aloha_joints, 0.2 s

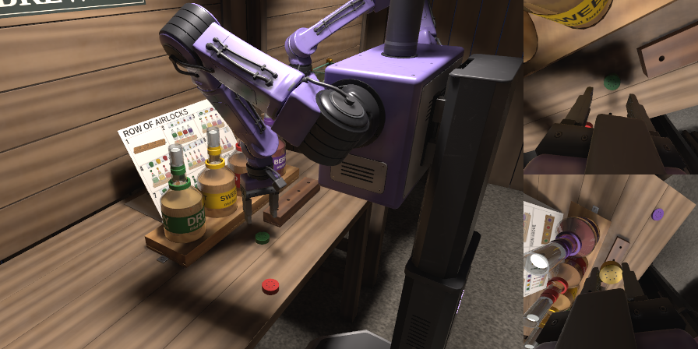R joints 155 42 25 126 -39 -70 121, 405 -227 268, 0 0 -100, -80 -61 0, 40. L joints 120 10 36 125 -75 -42 75, 331 83 86, -1 1 -100, -54 -84 0, 62. Torso joints 746. Base. Camera -190 795 671, 52 -72 -46, -81 -58 -1
[2.096, 0.177, 0.629, 2.180, -1.306, -0.727, 1.315, 0.66, 2.705, 0.737, 0.428, 2.207, -0.676, -1.223, 2.107, 0.42, 0.746, 0.000, 0.000, 0.000]

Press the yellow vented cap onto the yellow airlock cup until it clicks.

[2.034, 0.130, 0.601, 2.141, -1.409, -0.680, 1.376, 0.66, 2.661, 0.559, 0.621, 2.095, -0.466, -1.280, 2.163, 0.00, 0.746, 0.000, 0.000, 0.001]
